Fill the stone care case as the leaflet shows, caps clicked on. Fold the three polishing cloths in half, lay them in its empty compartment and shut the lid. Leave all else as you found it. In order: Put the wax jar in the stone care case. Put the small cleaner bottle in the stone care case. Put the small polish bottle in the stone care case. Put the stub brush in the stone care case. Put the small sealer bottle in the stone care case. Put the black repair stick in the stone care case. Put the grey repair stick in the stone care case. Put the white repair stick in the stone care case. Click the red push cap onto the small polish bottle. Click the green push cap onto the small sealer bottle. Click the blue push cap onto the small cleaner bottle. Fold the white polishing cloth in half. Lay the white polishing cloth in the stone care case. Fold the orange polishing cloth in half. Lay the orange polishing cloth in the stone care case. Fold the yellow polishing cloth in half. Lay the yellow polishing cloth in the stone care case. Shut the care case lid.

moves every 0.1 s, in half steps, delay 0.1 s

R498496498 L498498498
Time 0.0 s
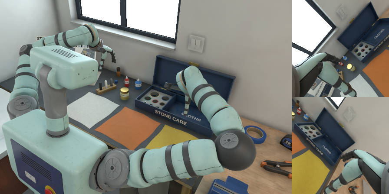C535 R549641434500600500554500584081t513490603i518589604m503590605e553601341 L458633502500600500446500416081t513510603i518411604m503410605e376615488

B504503500
B514511500
B526520499
B534527499
B538530499
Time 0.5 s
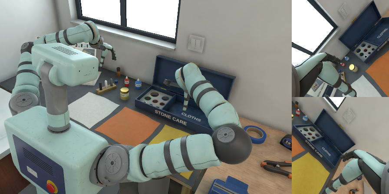C535 R548641445500600501554500584081t513490603i518589604m503590605e552601354 L457632513500600500446500416081t513510603i518411604m503410605e375616501

B536528499
B527521499
B514511500
hold
R502494475
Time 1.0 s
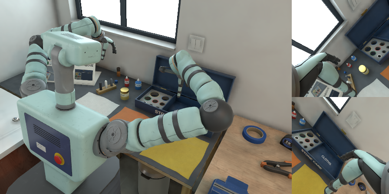C535 R546641462500600500554500584081t513490603i518589604m503590605e550602367 L456633531500600499446500416081t513510603i518411604m503410605e373615516

hold
hold
hold
hold
hold
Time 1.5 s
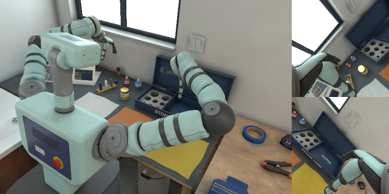C535 R547642462500600500554500584081t513490603i518589604m503590605e550601368 L456633531500600499446499416081t513510603i518411604m503410605e374616516

hold
hold
hold
R500504502e505510507 L500506502
R499516504e514534510 L501518504e500508500
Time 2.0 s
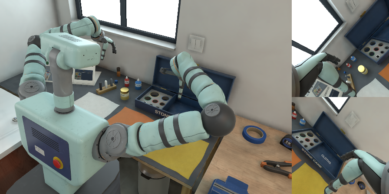C535 R547642461500600500554500584081t513490603i518589604m503590605e551602368 L456633529500600500446500416081t513510603i518411604m503410605e374616516

R499532504e520556513 L501532504e498518500
R500544500498500500500e522568513 L500542502498500500500e499530504
R502550500e522572513 L500550500e497536507
R500544500e518568511 L498544498e499538508
R498538498e516564510 L498538498e502540510
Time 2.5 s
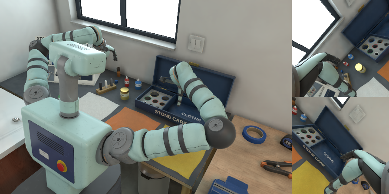C535 R548655462500600499554501584081t513490603i518589604m503590605e556620371 L457646531500600499446499416081t513510603i518411604m503410605e372624517

R497536496e516562510 L497536496e504540512
R498532498e514554510 L498532498e504536510
R498532498e512552510 L498530498e504536510
R498534498e512556512 L498534498e506540511
R498536498e514560512 L498536498e506540511
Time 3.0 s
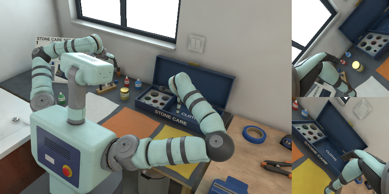C535 R547665462500600499554501584081t513490603i518589604m503590605e560636373 L457657530500600499446499416081t513510603i518411604m503410605e373634520

R498532498e514560512 L497532496e504538510
R497526494e514560514 L495524495e505538509
R495514493502500500500e512554514 L495512493502500500500e505532507
R495500495e508530511 L495500493
Re505510507 L495494495
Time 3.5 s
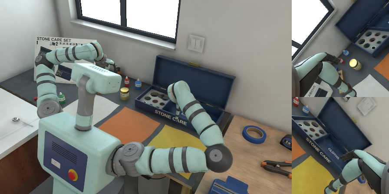C535 R547672461500600500554500584081t513490603i518589604m503590605e563650376 L456663530500600500446500416081t513510603i518411604m503410605e373643521

hold
hold
L500502500
L503502504t500499500
L509510509500496500500i500501500m500501500
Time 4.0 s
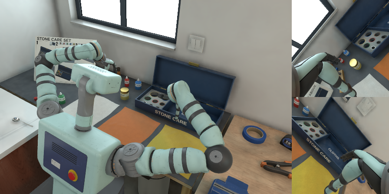C535 R547671461500600500554500584081t513490603i518589604m503590605e563650376 L456663530500600500446500416081t513510603i518411604m503410605e373642521

L519520517500492500500t500498501i500502501m500503500
L531530530500488500500
L540540538502486500500t500497501i500503501
L545544542502484500500m500502500
L545546542502482500500t500497500i500503500m500503500
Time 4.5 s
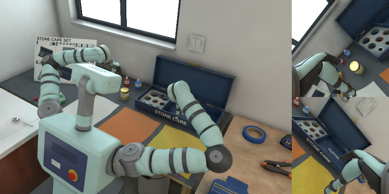C535 R547671461500600500554500584081t513490603i518589604m503590605e563650376 L466672539499600500456499410081t513507604i518414605m503413605e383645525

L540548538502484498500t500495501i500502500m500501500
L533552533502486498500t500487502i500506502m500504501
L520552525502488500500t500498500i500501500m500501500
L510548515500490500500t500493501i500506501m500504500
L503536508500494498500t500505499i500498499m500501500
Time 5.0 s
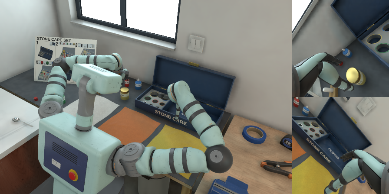C535 R547671461500600500554500584081t513490603i518589604m503590605e563650376 L474686547499600500469499405068t513499605i518420607m503417605e392651529

L501524504502496498500i500497498m500501500
L498512500i500494498
Lt500502499i500496498
Li500496498
Li500496498
Lt500495501i500495499m500502500
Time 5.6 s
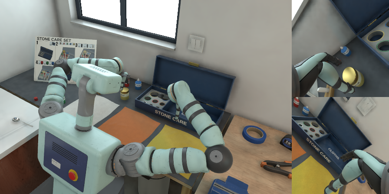C535 R547671461500600500554500584081t513490603i518589604m503590605e563650376 L474690548500600500470500405071t513503604i517421607m503418605e392653529

R498496498 Lt500485501i500502500m500505500
L498496498t500501500i500497498m500500499
L496494499m500498500
Li500497499m500497500
hold
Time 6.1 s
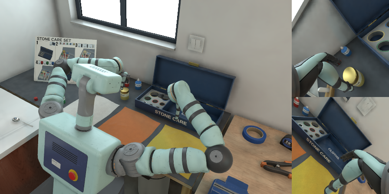C535 R547671461500600500554500584081t513490603i518589604m503590605e563650376 L474690548500600500470500405071t513502605i517418605m504418605e391653529

hold
hold
L498506498i500501500
L498516500t500499500m500501500
L498524500t500496501
L496530501t500490501i500504501m500503500
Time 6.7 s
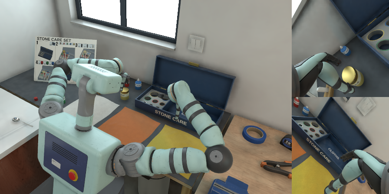C535 R547671461500600500554500584081t513490603i518589604m503590605e563650376 L474692548500600500470500405071t513502605i517419606m504419605e391654530

L496528501t500499500i500499500m500501500
L498524500t500495500i500503500m500502500
L498518500t500504499i500498499m500500499
L498510498t500499500i500499500m500501500
Lt500504499i500499499m500499500
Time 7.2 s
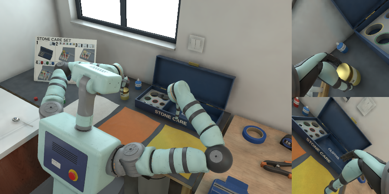C535 R547671461500600500554500584081t513490603i518589604m503590605e563650376 L473700548500600500470500405065t513498605i517421606m504421605e391658531

hold
hold
Lt500495500i500503500m500505500
Lt500494500i500506500
Lt500494500m500505500
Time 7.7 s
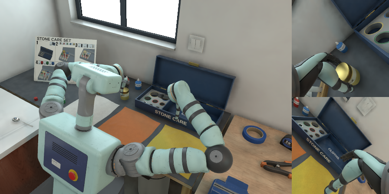C535 R547671461500600500554500584081t513490603i518589604m503590605e563650376 L473700548500600500470500405064t513498604i517422605m504422605e391658531

Lt500494500i500506500m500505500
Lt500495500i500506500m500505500
Lt500495500i500506500m500505500
Lt500495500i501505500m500505500
Lt499500500i501500500m500505500
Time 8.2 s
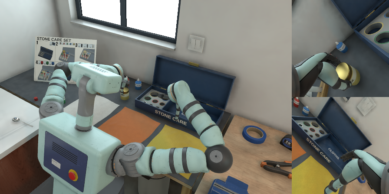C535 R547671461500600500554500584081t513490603i518589604m503590605e563650376 L473700548500600500470500405049t513491604i517430605m504430605e391658531

L498498498m500502500
Lt500492500i500505500
Lt501483498i499511499m500504499
Lt502477497i499515499m500506499
Lm500507498
Lt502479496i500515498m500508498
hold
Lm500508499
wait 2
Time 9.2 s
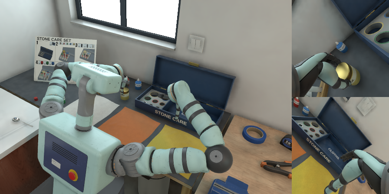C535 R547671461500600500554500584081t513490603i518589604m503590605e563650376 L473700548500600500470500405045t513489604i518431605m503432605e391658531

L500480500500502500500
L504460499500504500500
L506438499500508500500
L510424498500510500500
L520428499500512500500
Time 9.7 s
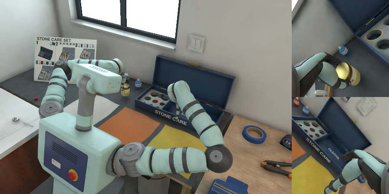C535 R547671461500600500554500584081t513490603i518589604m503590605e563650376 L475688549500600500465500406045t513489604i519431605m503432605e392653529

L532444499500516500500
L546466499500522500500
L559482499500528498500
L564492498502530498500
L568494497502530498500
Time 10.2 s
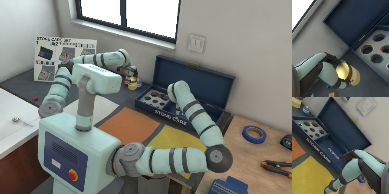C535 R547671461500600500554500584081t513490603i518589604m503590605e563650376 L489680549499600499445499416045t513489604i519431605m503432605e403653529

L570496497500532498500
L570498497500532498500
L570498497502530498500
L568500497502530498500
L564506496502528498500
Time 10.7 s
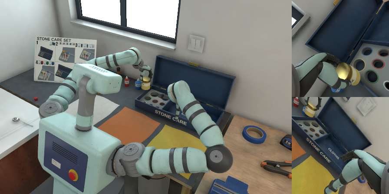C535 R547671461500600500554500584081t513490603i518589604m503590605e563650376 L510680548499600499423499436045t513489604i519431605m503432605e421658527

L556516497502524498500
L536530498502516498500
L518540499
L506534499
L500524500
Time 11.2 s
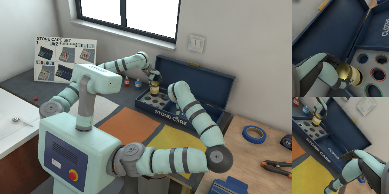C535 R547671461500600500554500584081t513490603i518589604m503590605e563650376 L519689548500600500416500446045t513489604i519431605m503432605e429664525

L500510498
hold
L496498499
L496498499
hold
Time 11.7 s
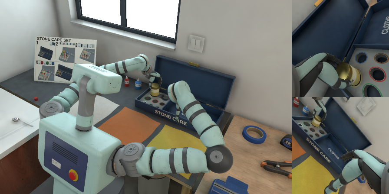C535 R547671461500600500554500584081t513490603i518589604m503590605e563650376 L520691548500600500416500446045t513489604i519431605m503432605e428665525

hold
L496498499
L496502501
L496506503
L498506500
L498506498
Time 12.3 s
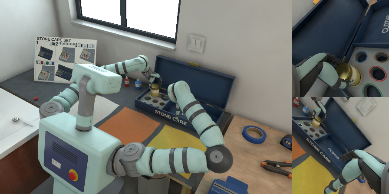C535 R547671461500600500554500584081t513490603i518589604m503590605e563650376 L520693549500600500416500446045t513489604i519431605m503432605e428666525

L496506499
L496508499
L496508499
L496508499
L496508499
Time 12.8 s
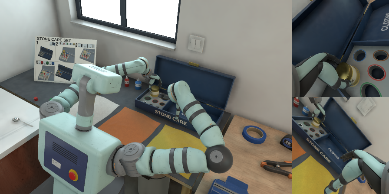C535 R547671461500600500554500584081t513490603i518589604m503590605e563650376 L520696549500600500416500446045t513489604i519431605m503432605e428668526

L498506498
L498506498
L496506499t503478496i498515498m501507499
L496506499
L496510499
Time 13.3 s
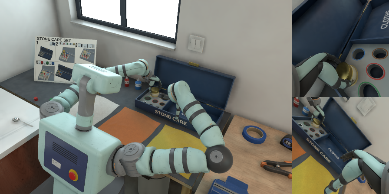C535 R547671461500600500554500584081t513490603i518589604m503590605e563650376 L520698549500600500416500446045t513489604i518431605m503432605e428669526

L496496501
hold
L498498500
hold
hold
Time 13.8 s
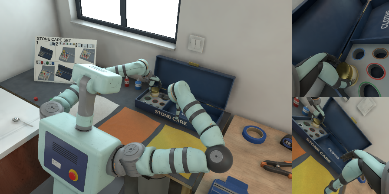C535 R547671461500600500554500584081t513490603i518589604m503590605e563650376 L520698549500600500416500446045t514489605i517431605m504432605e428669526

hold
Lt500481497i500513499m501506499
Lt500492500i500505500m500502500
Lt500501500i500499500m500499500
Lt500501500m500499500
Lt500501500i500498500m500498500
Lt500502500i500498500m500498500
Lt500505500i500496500m500496500
Lt500507500i500494500m500494500
Lt499505500i500497500
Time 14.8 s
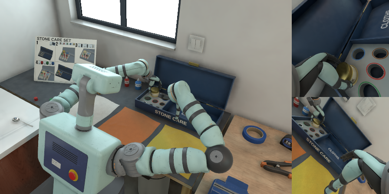C535 R547671461500600500554500584081t513490603i518589604m503590605e563650376 L520698549500600500416500446057t514495605i517425605m503427606e428669526

Lt499502500m500497500
hold
hold
L496480499
L496462499
L496446501
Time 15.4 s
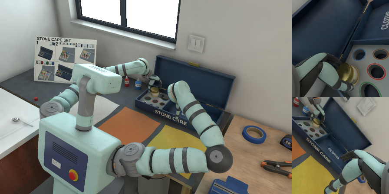C535 R547671461500600500554500584081t513490603i518589604m503590605e563650376 L520694549500600500416500446061t513497605i517424605m503424606e428667526

L492436503500498502500
L483444511500492502500
L475462522500484500500
L464478532502476500500
L457488539502472500500
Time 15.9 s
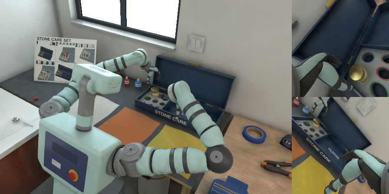C535 R547671461500600500554500584081t513490603i518589604m503590605e563650376 L515683554499600500423499437061t513497605i517424605m503424606e427661525

L458492541500472500500
L457494539500472500500i500499500
L457496539500472500500
L456496541500472500500
L456494541502472500500
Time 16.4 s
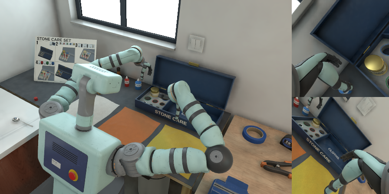C535 R547671461500600500554500584081t513490603i518589604m503590605e563650376 L504682566500600500443499418061t513497605i517424605m504424606e421659527

L455496539502472500500t500501500m500499500
L459502537500472500500
L465510534500476500500
L477524524500484500500
L486536514500490500500
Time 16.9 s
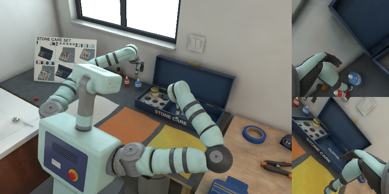C535 R547671461500600500554500584081t513490603i518589604m503590605e563650376 L494685575500600500463500407062t513498605i517424605m504423606e417660528

L491534507
L494522503500498500500
L498510498
hold
hold
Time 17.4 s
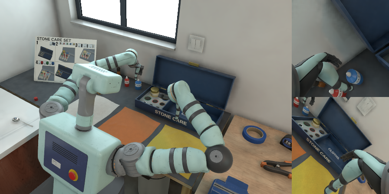C535 R547671461500600500554500584081t513490603i518589604m503590605e563650376 L494691577500600500465500406062t513498605i517424605m504423606e416663529

hold
L498506498t500498500i500501500m500501500
L498518500t500494500i500504500m500502499e502506500
L496528501t500498500i500501500m500501500
L498534498502500500500t500492500i500505500m500504500
L498536498t499501500i500499500m500501500
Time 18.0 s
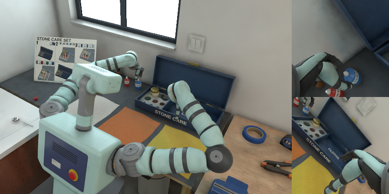C535 R547671461500600500554500584081t513490603i518589604m503590605e563650376 L494696577500600500465500406057t513495605i517426605m504425605e415665530

L498530498
L498520500i500498500m500499500
L498512498t500502500
L498504498
hold
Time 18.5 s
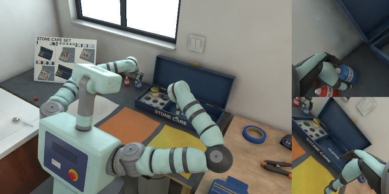C535 R547671461500600500554500584081t513490603i518589604m503590605e563650376 L494703577500600500465500406057t512495605i517425606m504426605e415668530

hold
Lt500499500i500502500m500503500
Lt500497500i500504500m500505500
Lm500505500
Lt500496500i500504500m500505500
Lt500497500i500504500m500505500
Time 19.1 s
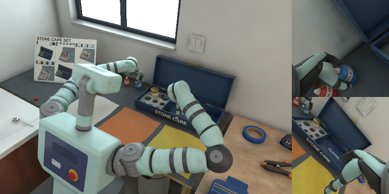C535 R547671461500600500554500584081t513490603i518589604m503590605e563650376 L494703577500600500465500406051t513493605i517429606m504431605e415668530

Lt500497500i500505500m500505500
Lt500497500i500505500m500505500
Lt500496500i500505500m500505500
Lt500496500i500505500m500505500
Lt500496500i500505500m500505500
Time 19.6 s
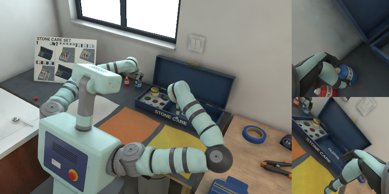C535 R547671461500600500554500584081t513490603i518589604m503590605e563650376 L494703577500600500465500406039t513488605i517436606m504438605e415668530

Lt500500499i500501500m500501500
Lt500492499i500505499m500502499
Lt501484497i500509498m500504498
Lt501478496i500513497m500507498
hold
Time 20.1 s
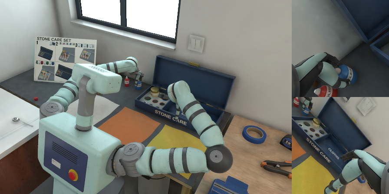C535 R547671461500600500554500584081t513490603i518589604m503590605e563650376 L494703577500600500465500406035t513487604i518438605m504439605e415668530

Lt502479496i500514497m500508498
hold
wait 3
L497496496
hold
hold
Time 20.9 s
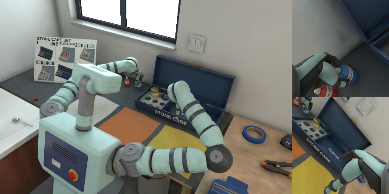C535 R547671461500600500554500584081t513490603i518589604m503590605e563650376 L494703577500600500465500406035t513486604i519439605m503440605e415668530

hold
L495480497
L497460494
L497440494
L497426492
L502426486
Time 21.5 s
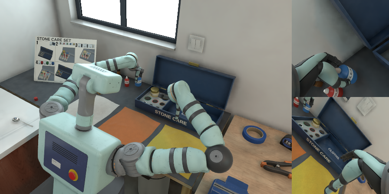C535 R547671461500600500554500584081t513490603i518589604m503590605e563650376 L494692576500600500465500406035t513487604i519439605m503440605e416662529

L509434478
L517450469500508498500
L528468457500518500500
L536482446500524500500
L543490439500526500500
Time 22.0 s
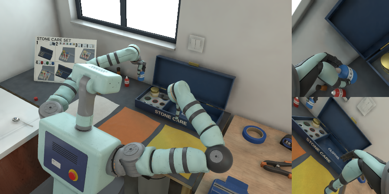C535 R547671461500600500554500584081t513490603i518589604m503590605e563650376 L501681566500600500454500411035t513487604i519439605m503440605e420657527

L545494438500524500500
L547494440498524500500
L550494446498526498500
L555496451500526498500
L560500454500526500500
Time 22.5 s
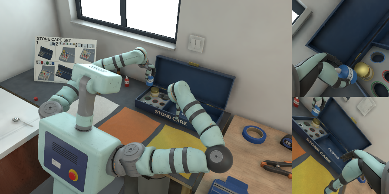C535 R547671461500600500554500584081t513490603i518589604m503590605e563650376 L516680551500600500434500425035t513487604i519439605m503440605e429658523

L562500456500526500500
L562500458500528498500
L559502461500526498500
L550514468502520498500
L537530478502516498500t503478495i498514496m501507498
